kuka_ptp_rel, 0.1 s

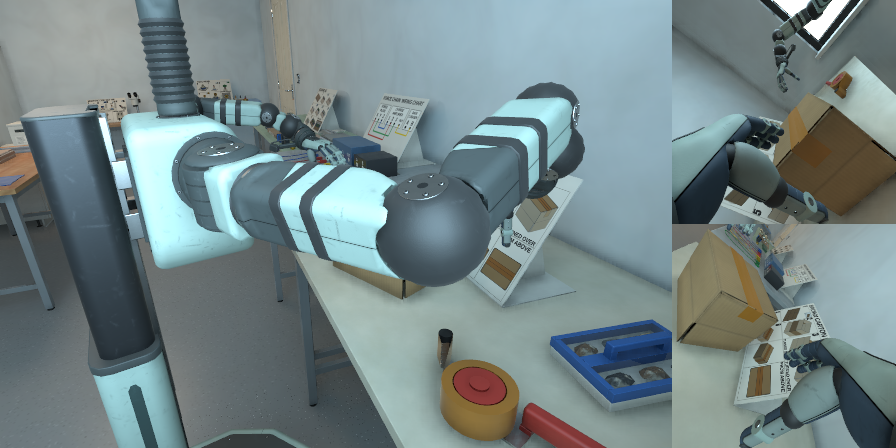R joints 95 77 103 100 60 -26 -108, 490 -302 1017, 12 18 -98, 58 79 22, 81, tips 13 -11 103, 18 89 104, 3 89 106, -10 90 102. L joints 135 78 39 110 21 -46 -109, 437 232 1000, 12 -46 -88, -20 86 -47, 81, tips 13 10 103, 17 -89 104, 3 -89 106, -11 -90 102. Torso joints 705. Base. Camera -39 -724 1282, 43 82 -38, 88 -48 -5

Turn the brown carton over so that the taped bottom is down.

R: PTP_REL {A1 -0.10, A2 -3.14, A3 -1.21, A4 -3.71, A5 -0.21, A6 -4.37, A7 -4.45}
L: GRIP(80.0)
